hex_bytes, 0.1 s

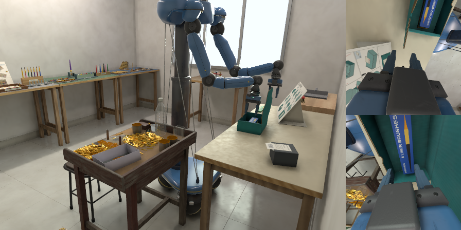R 548 481 1585, -9 99 -10, 87 3 -50, 58. L 743 391 1729, -11 98 -18, -86 0 51, 40. Base. Camera 596, 1 30 95, 100 -2 0

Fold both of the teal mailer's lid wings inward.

6BB7F37D38078727FA92C800800800800800800939800800800
